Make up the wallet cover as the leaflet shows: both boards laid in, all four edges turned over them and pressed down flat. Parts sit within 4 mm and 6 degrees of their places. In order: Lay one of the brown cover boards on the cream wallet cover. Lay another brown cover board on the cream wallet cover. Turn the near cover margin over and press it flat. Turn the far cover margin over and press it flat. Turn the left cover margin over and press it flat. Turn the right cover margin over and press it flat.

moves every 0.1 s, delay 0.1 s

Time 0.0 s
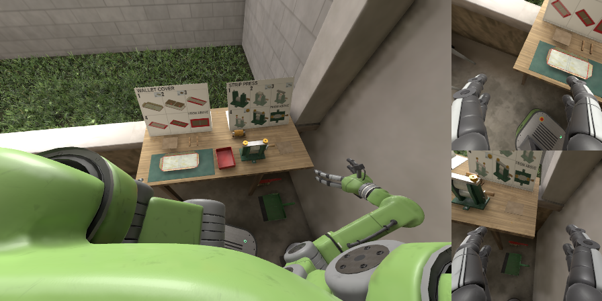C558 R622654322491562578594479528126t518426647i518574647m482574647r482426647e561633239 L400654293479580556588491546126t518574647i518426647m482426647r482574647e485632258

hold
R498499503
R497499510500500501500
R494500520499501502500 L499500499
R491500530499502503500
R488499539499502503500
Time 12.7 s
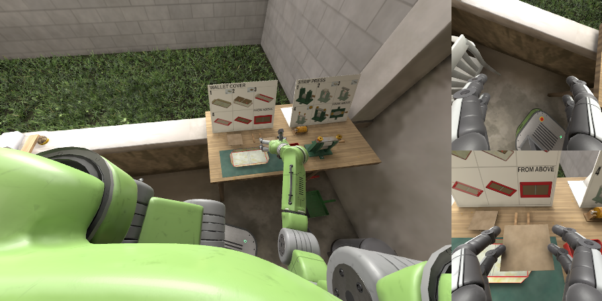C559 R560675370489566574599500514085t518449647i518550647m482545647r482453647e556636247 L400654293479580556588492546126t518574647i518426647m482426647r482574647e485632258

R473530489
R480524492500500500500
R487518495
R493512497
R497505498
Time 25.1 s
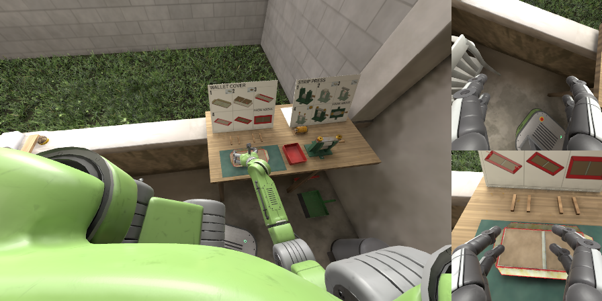C559 R531688360481568571596497528083t518450647i518550647m482549647r482451647e554637240 L401654293479580556588491546126t518574647i518426647m482426647r482574647e485632258

R522500492503484498500
R521501491502483498500
R521499492502483498500
R520499493502484497500
R518500493502485497500
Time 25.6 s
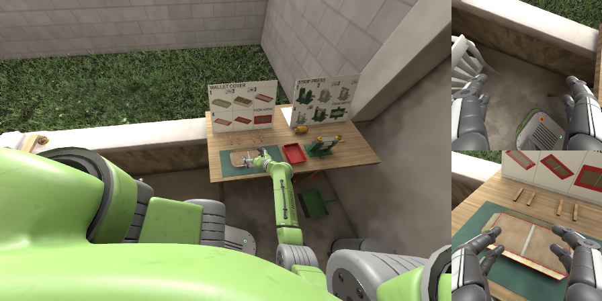C559 R542688356463566565583492556083t518450647i518549647m482550646r482451647e555638239 L400654293479580556588491546126t518574647i518426647m482426647r482574647e485632258

R515502495502488498500
R512503496502491499500
R508504496501493499500
R505503497500495499500
R503502498
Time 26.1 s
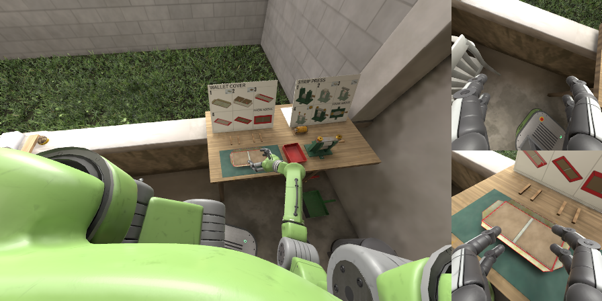C559 R547690354453565560572488568083t518450647i518549647m482550646r482451647e557638242 L400654293479580556588491546126t518574647i518426647m482426647r482574647e485632258

hold
hold
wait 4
R499500499
hold
hold
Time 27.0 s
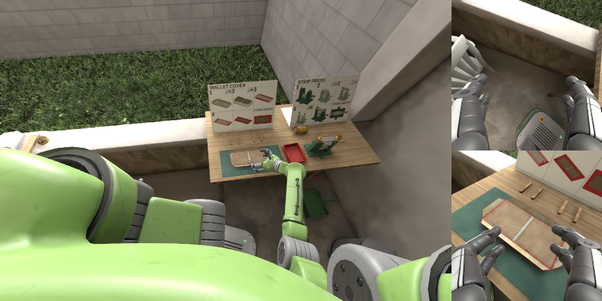C559 R548690354453565560572488569083t518450647i518549647m482550646r482451647e557639243 L400654293479580556588491546126t518574647i518426647m482426647r482574647e485632258

R500499500
hold
R500500499t500501500m500499500
R500505499t500505500i500494500m500493500r500505500
R500510500t500501500i500499500m500499500r500500499
R500511500
R500510500r500498500
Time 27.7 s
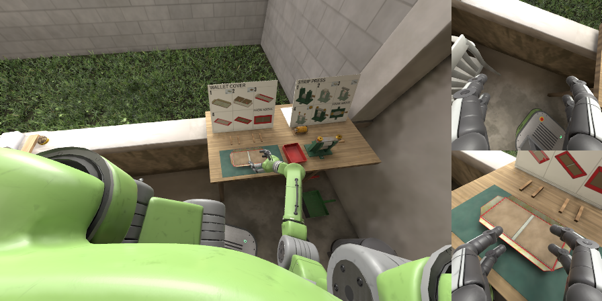C559 R548694354453565560572488569079t518452647i518547647m482547647r482452646e557639243 L400654293479580556588491546126t518574647i518426647m482426647r482574647e485632258

R500506502
R500502503
R499501503
R499499504
R499498505
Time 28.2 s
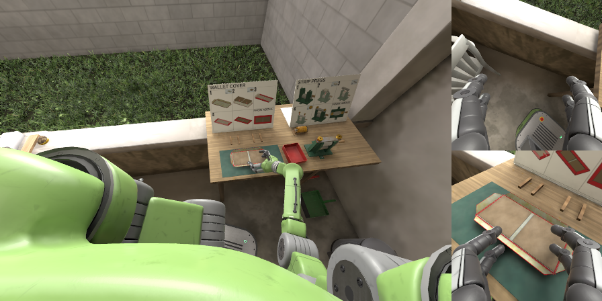C559 R547695356453565560572488569081t518451647i518548647m482548646r482451647e558639246 L400654293479580556588491546126t518574647i518426647m482426647r482574647e485632258

R499496506
R499495506
R499495506
R499496507
R499497508
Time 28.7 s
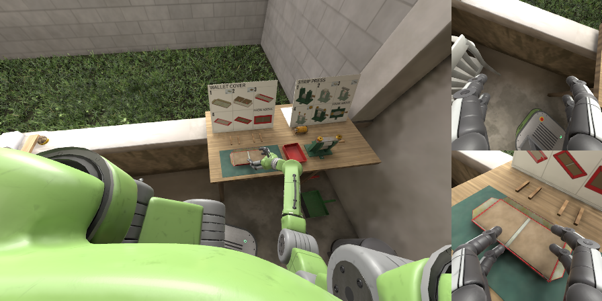C559 R547694360453565560572488569081t518451647i518548647m482548646r482451647e558639249 L400654293479580556588491546126t518574647i518426647m482426647r482574647e485632258

R499499508
R499500508
R499502506
R499503503
R500504501
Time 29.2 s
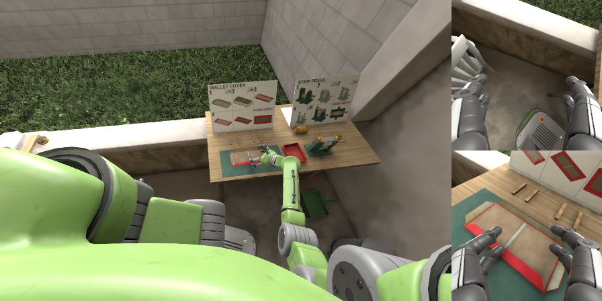C559 R546694364453565560572488569081t518451647i518548647m482548646r482451647e559638253 L400654293479580556588491546126t518574647i518426647m482426647r482574647e485632257

R500504499
Rr500501500
R500504498500500500500
R500503499
R500503499
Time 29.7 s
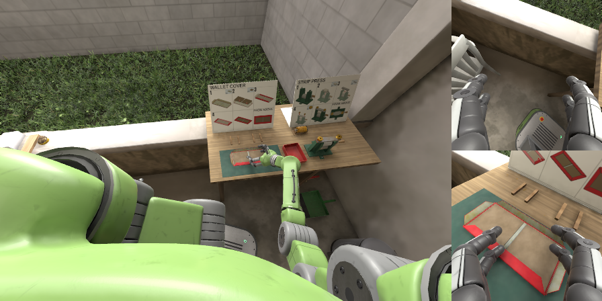C558 R546695364453565560572489569081t518451647i518548647m482548646r482451646e559638254 L401654293479580556588491546126t518574647i518426647m482426647r482574647e485632258

R500502499
R500497499
R499490499500499499500
R495483502499497500500
R490481504497494502500
R484488508495489504500
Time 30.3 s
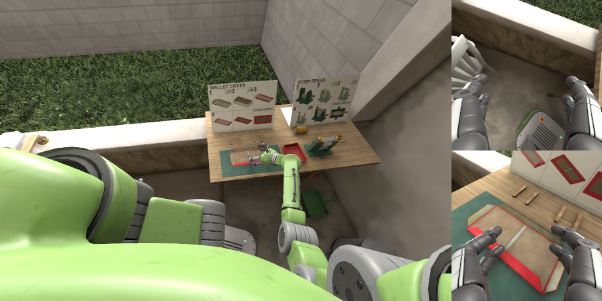C559 R545690365451566557570491571081t518451647i518548647m482548646r482451647e559637255 L400654293479580556588491546126t518574647i518426647m482426647r482574647e485632257

R480495512493486504500
R478499514492485504500
R478500513492485505500
R482500510494487504500
R486501507495490503500
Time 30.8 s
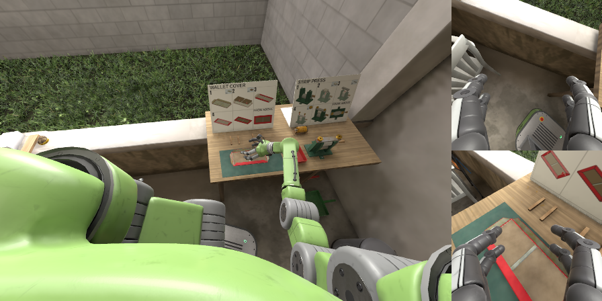C559 R533688371434567533549506587081t518451647i518548647m482548646r482452647e562629277 L400654293479580556588492546126t518574647i518426647m482426647r482574647e485632257

R490503504497493502500
R494503502498496501500
R497501500
hold
R500500499500500500500
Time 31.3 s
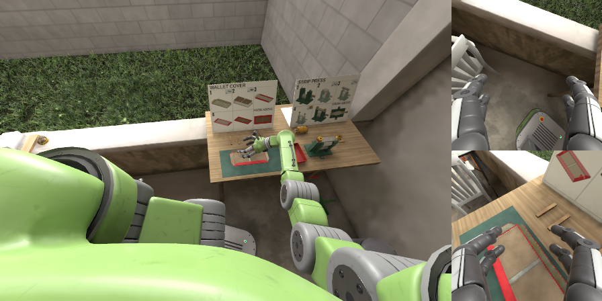C559 R529690372429567524541511591081t518451647i518548647m482548646r482452647e562625284 L400654293479580556588491546126t518574647i518426647m482426647r482574647e485632257

hold
hold
hold
R500505499
R501511499
R501512499
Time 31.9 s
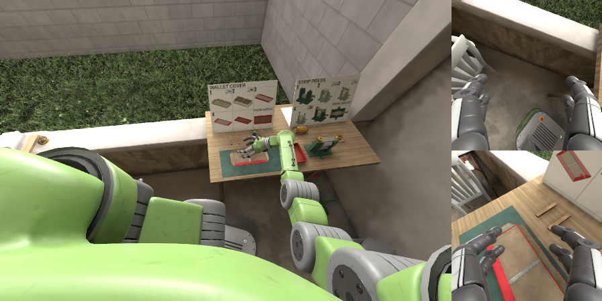C559 R529692372429566523541512591081t518451647i518548647m482548646r482452647e563625286 L400654293479580556588491546126t518574647i518426647m482426647r482574647e485632257

R500509499
R500506497
R501502496
R501500494
R500498493
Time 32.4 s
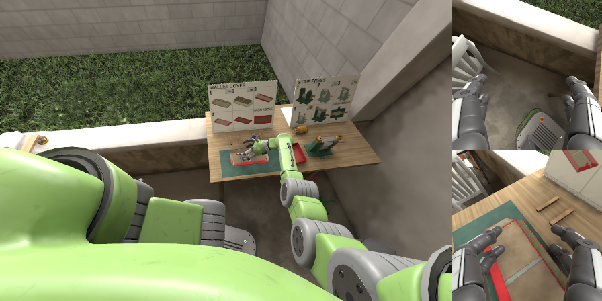C559 R529696371429567523541512591081t518451647i518548647m482548646r482452647e563626285 L400654293479580556588491546126t518574647i518426647m482426647r482574647e485632257

R500498493500499500500
R501497493
R501495493
R501495492
R501496491
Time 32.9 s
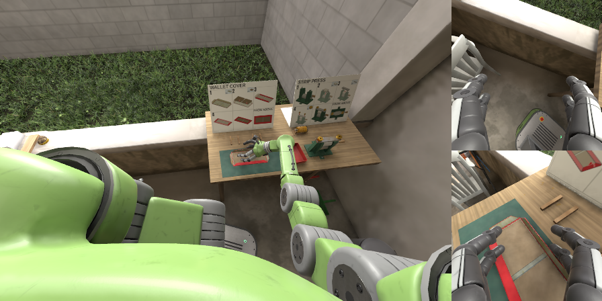C559 R530694368429567523540511591081t518451647i518548647m482548646r482452647e562628281 L400654293479580556588491546126t518574647i518426647m482426647r482574647e485632257

R501497490
R501498490
R501501491
R500503493
R500504495
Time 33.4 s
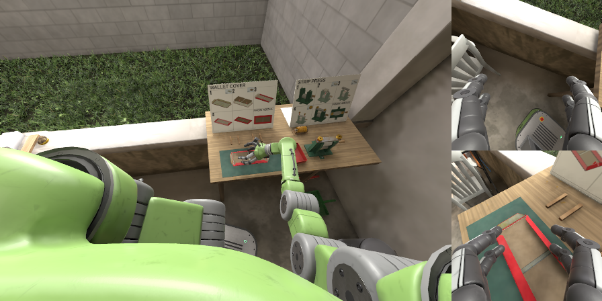C559 R530694363429567523540511591081t518451647i518548647m482549646r482452647e562630276 L400654293479580556588491546126t518574647i518426647m482426647r482574647e485632257

R500504497
R500503498
R500503498
hold
R500503498
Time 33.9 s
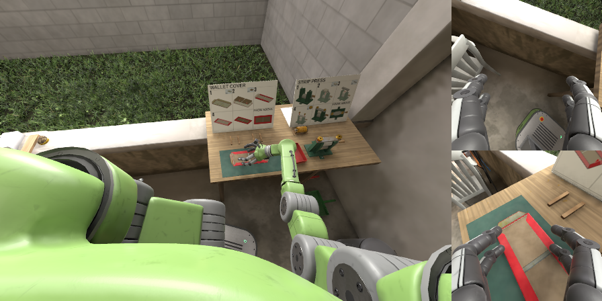C559 R531695363429566524540510591081t518451647i518548647m482548646r482452647e562630276 L401654293479580556588491546126t518574647i518426647m482426647r482574647e485632258

hold
R500502497m500501501
R500497497
R500491498499501500500e499503495
R497484500500503500500e497504490
R494481499501506499500
R490487500503510498500
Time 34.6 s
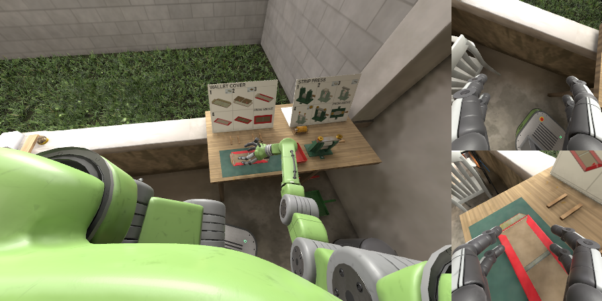C559 R530690363430567526543510590081t518451647i518548647m482549647r482452647e560632271 L400654293479580556588492546126t518574647i518426647m482426647r482574647e485632257

R486495501504514497500
R484499501505516496500
R485499501505516496500
R485499502505516497500
R485500502506516497500
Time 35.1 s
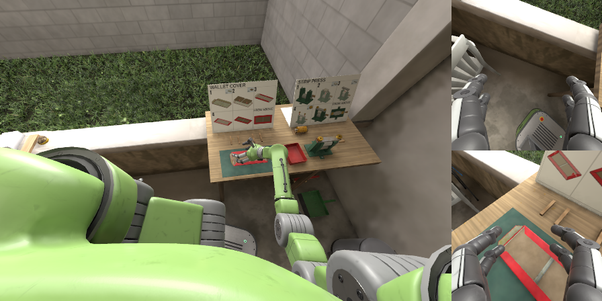C559 R523688365445568548566501575081t518451647i518548647m482549647r482452647e555636257 L401654293479580556588491546126t518574647i518426647m482426647r482574647e485632258

R485500501505516496500
R486500501505515497500
R488502501505512498500
R491504500503509498500
R493504500502507498500
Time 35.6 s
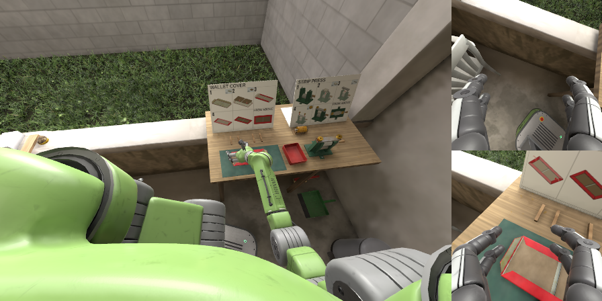C559 R516688366464566566583491555081t518451647i518548647m482549647r482452647e552637250 L401654293479580556588491546126t518574647i518426647m482426647r482574647e485632258

R496503500502504499500
R498502499
R500500499501501500500
R500499499
hold
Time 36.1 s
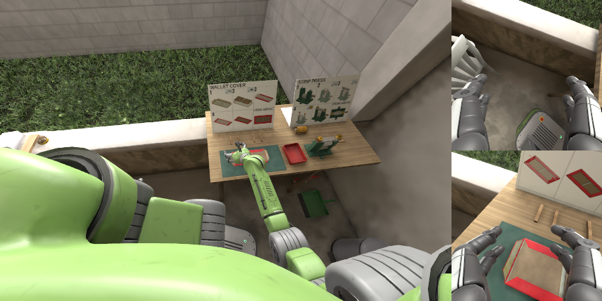C559 R514690367469565569586489550081t518451647i518548647m482549647r482452647e552638249 L401654293479580556588491546126t518574647i518426647m482426647r482574647e485632257

hold
hold
R501506499499500500500
R501512499499501499500
R500512499
R501510499
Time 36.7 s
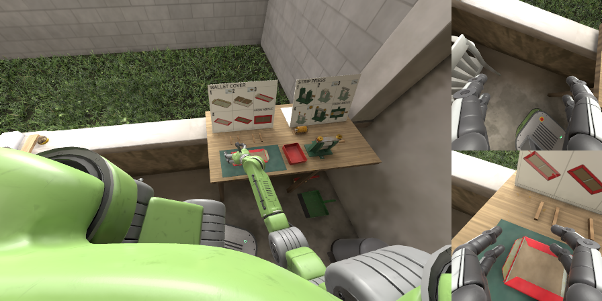C559 R514693366470566569586488549081t518451647i518548647m482549647r482452647e551638250 L401654293479580556588491546126t518574647i518426647m482426647r482574647e485632258

R503506499
R504502499
R505500499
R506500500
R506499500
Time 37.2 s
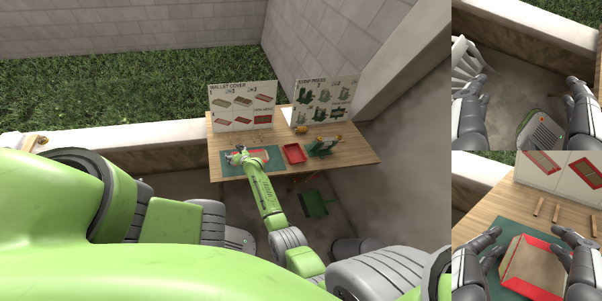C559 R516695367470566569586488549081t518451647i518548647m482549647r482451647e552638250 L401654293479580556588491546126t518574647i518426647m482426647r482574647e485632258

R506497500
R507495500
R508495500
R508496500
R508496501
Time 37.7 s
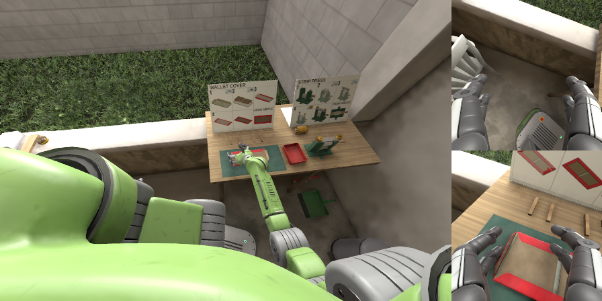C559 R520694367470566569586488549081t518451647i518548647m482549647r482451647e553638249 L401654293479580556588491546126t518574647i518426647m482426647r482574647e485632257

R508498501
R509500500
R507503500
R504504500
R502504499
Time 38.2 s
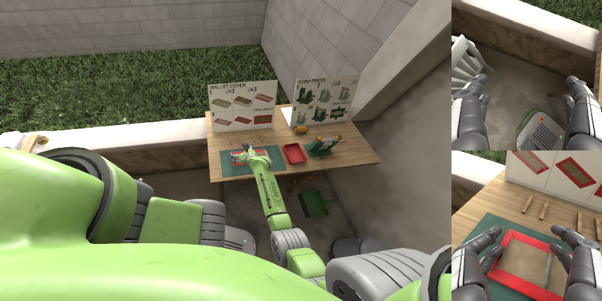C559 R524694368470566569586488549081t518451647i518548647m482549647r482451647e553638249 L401654293479580556588491546126t518574647i518426647m482426647r482574647e485632258

R502504499500500500500
R501504499
R501504498
Rr500502501
hold
R501503498r500503501
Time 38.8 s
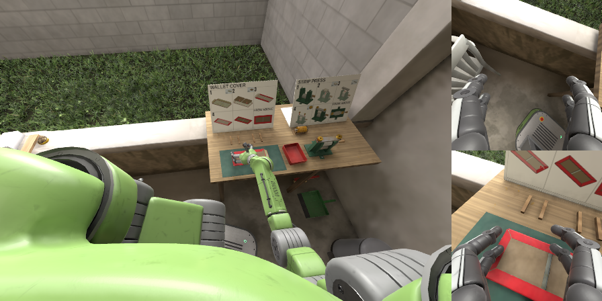C558 R524694368469565569587489549081t518451647i518548647m482549647r482450647e553638250 L401654293479580556588491546126t518574647i518426647m482426647r482574647e485632258

R500498498
R502491498
R510484499499500501500
R520481498498500503500r500500499
R534487495497500505500
R546495493497500507500r500499500
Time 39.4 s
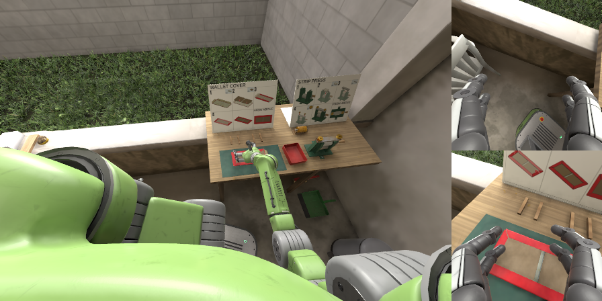C559 R531688367467566567587493549081t518451647i518548647m482549647r482453647e555637248 L401654293479580556588491546126t518574647i518426647m482426647r482574647e485632257

R550498494496500508500
R548500494496500508500r500499500
R541501496497500506500
R532504496497500504500
R522504497497500503500
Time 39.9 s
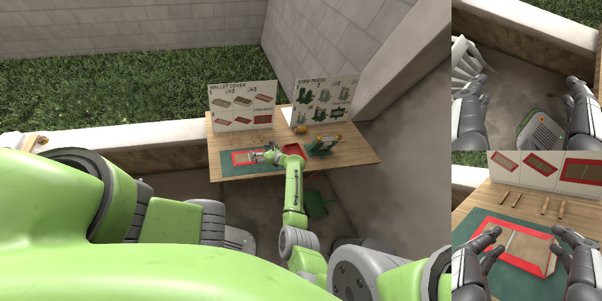C559 R555688364458565563587508549081t518451647i518548647m482549647r482452647e560636252 L400654293479580556588491546126t518574647i518426647m482426647r482574647e485632257

R513504497498500502500
R506502498
hold
hold
hold
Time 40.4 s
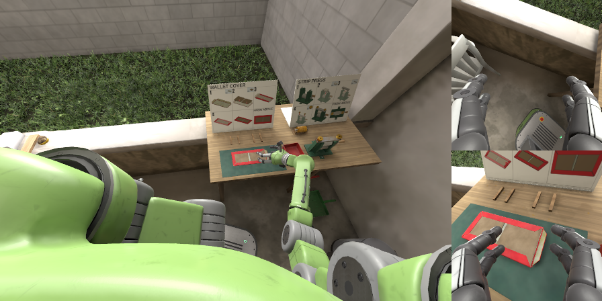C559 R560690364456566561586511549081t518451647i518548647m482549647r482452647e562636254 L400654293479580556588491546126t518574647i518426647m482426647r482574647e485632258

hold
R500505500
R500511500
R499512500501500501500
R498510499
R498506498
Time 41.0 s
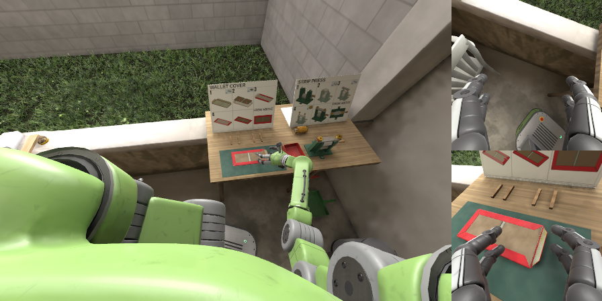C559 R560694364456565562586512549081t518451647i518548647m482549647r482452647e562637254 L400654293479580556588491546126t518574647i518426647m482426647r482574647e485632257

R496502498
R495500498
R494499498
R493498499m500499499
R493497499
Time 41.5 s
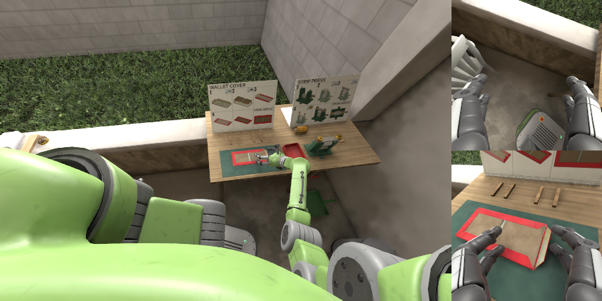C559 R558695364456565562586511549081t518451647i518548647m482549647r482452647e561637253 L400654293479580556588491546126t518574647i518426647m482426647r482574647e485632258

R493496498
R493495498
R493495498
R492496498
R491499498
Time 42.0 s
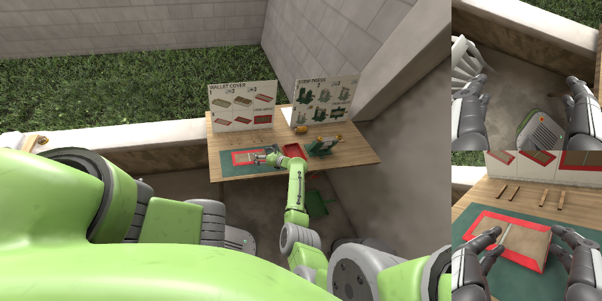C559 R554693363456565562586512549081t518451647i518548647m482549646r482452647e560637251 L400654293479580556588491546126t518574647i518426647m482426647r482574647e485632258

R491500499
R493502499
R495504498
R498504498
R499503499
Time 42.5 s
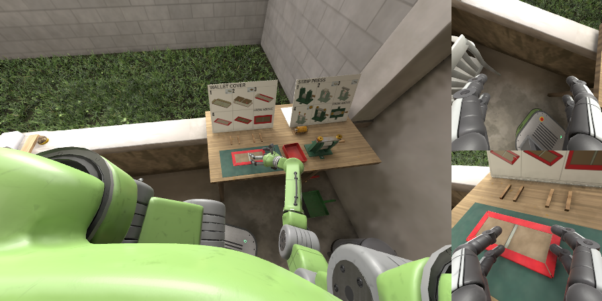C559 R550694363456565562586511549081t518451647i518548647m482549646r482452647e559638251 L400654293479580556588491546126t518574647i518426647m482426647r482574647e485632258

Rm500500501
R500503499
hold
Rm500500501
R499502499t500497500i500503500m500503501r500497500
R499499499t500492500i500509500m500510501r500491500
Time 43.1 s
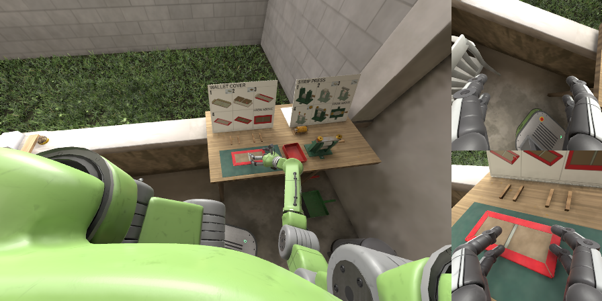C558 R550694363456565562586511549082t518451647i518549647m482548647r482451647e559638251 L400654293479580556588491546126t518574647i518426647m482426647r482574647e485632258

R499494499t500487500i500514500m500518500r500486500
R500486499t500484500i500517500m500525498r500483500
R500478499500500499500t500485500i500517500m500519498r500483500
R500471496500500498500t500489499m500509499
R500466492501500497500t500494500
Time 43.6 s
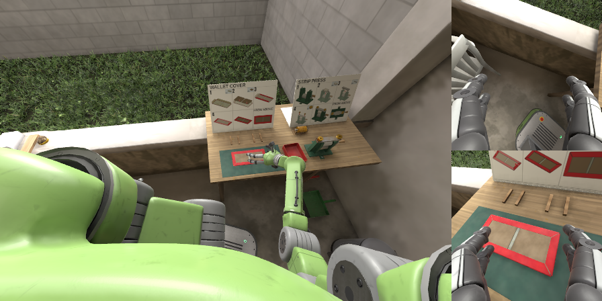C559 R550685362457566562587510549126t518429647i518573647m482575646r482427647e558636248 L400654293479580556588492546126t518574647i518426647m482426647r482574647e485632257

R500467491501500495500t500497500m500499501
R499471491501499495500t500499500
R499477492501499496500
R500482493501500497500e498500493
R500487495500500497500e499501495
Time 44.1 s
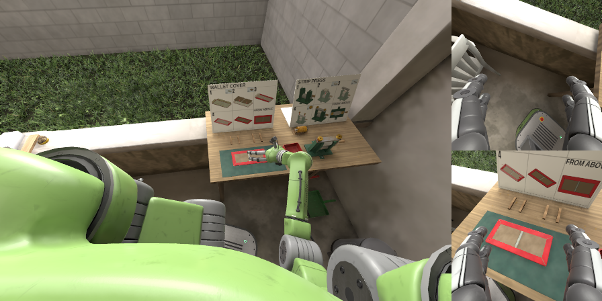C558 R550671358463568564587502549126t518426647i518574647m482574647r482426647e557634243 L400654293479580556588491546126t518574647i518426647m482426647r482574647e485632258

R500491497
R500496498
hold
hold
hold
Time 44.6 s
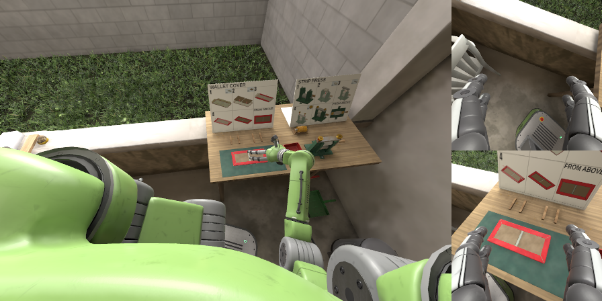C559 R550669357464568563587501549126t518426647i518574647m482574647r482426647e557634242 L400653293479580556588491546126t518574647i518426647m482426647r482574647e485632258

hold
hold
hold
hold
hold
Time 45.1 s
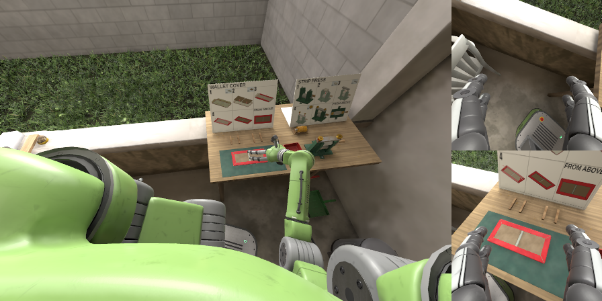C559 R550669357464568563587501549126t518426647i518574647m482574647r482426647e557634242 L400653293479580556588491546126t518574647i518426647m482426647r482574647e485632258

done
